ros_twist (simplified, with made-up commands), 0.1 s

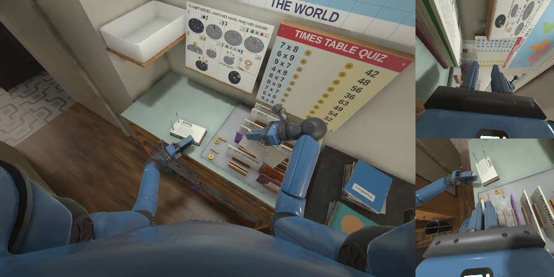R 487 -136 237, 26 72 -64, 85 -48 -20, 8. L 532 125 91, 62 -77 18, -21 6 98, 32. Base. Camera 97 5 821, 52 4 -85, 8 -100 0

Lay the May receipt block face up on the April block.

right_twist: {linear: {x: 0.090, y: 0.201, z: 0.068}, angular: {x: 0.58, y: 0.43, z: -0.02}}
right_gripper: {position: 0.000}
left_twist: {linear: {x: -0.050, y: -0.104, z: 0.151}, angular: {x: -0.26, y: -0.98, z: -0.48}}
left_gripper: {position: 0.032}
cmd_vel: {linear: {x: 0.000, y: 0.000}, angular: {z: 0.00}}
